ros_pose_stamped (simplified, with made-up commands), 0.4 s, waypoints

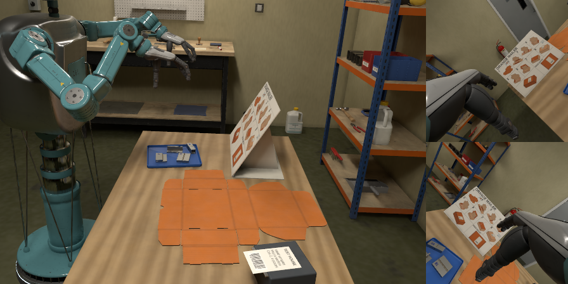R 528 -192 329, 26 4 -97, 95 17 26, 96, tips 15 -12 123, 21 106 124, 4 106 125. L 529 188 329, 26 -4 -97, -95 17 -26, 96, tips 15 12 123, 21 -106 124, 4 -106 125. Base. Camera 674 -1556 657, 1 93 -38, 100 1 4
right_pose: {position: {x: 0.5275, y: -0.1918, z: 0.3290}, orientation: {x: 0.638, y: 0.759, z: 0.101, w: 0.085}}
right_gripper: {position: 0.0960}
right_thumb: {thumb_x: 0.0150, thumb_y: -0.0120, thumb_z: 0.1231}
right_index: {index_x: 0.0212, index_y: 0.1056, index_z: 0.1242}
right_middle: {middle_x: 0.0041, middle_y: 0.1063, middle_z: 0.1253}
left_pose: {position: {x: 0.5294, y: 0.1882, z: 0.3290}, orientation: {x: -0.635, y: 0.761, z: -0.100, w: 0.085}}
left_gripper: {position: 0.0960}
left_thumb: {thumb_x: 0.0152, thumb_y: 0.0120, thumb_z: 0.1231}
left_index: {index_x: 0.0212, index_y: -0.1057, index_z: 0.1242}
left_middle: {middle_x: 0.0041, middle_y: -0.1062, middle_z: 0.1253}
base: {forward: 0.0000, left: 0.0000, turn_left: 0.000}

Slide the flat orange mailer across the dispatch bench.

right_pose: {position: {x: 0.5276, y: -0.1929, z: 0.3288}, orientation: {x: 0.638, y: 0.759, z: 0.101, w: 0.084}}
left_pose: {position: {x: 0.5295, y: 0.1873, z: 0.3290}, orientation: {x: -0.636, y: 0.761, z: -0.099, w: 0.085}}
base: {forward: 0.0170, left: -0.1006, turn_left: -0.002}
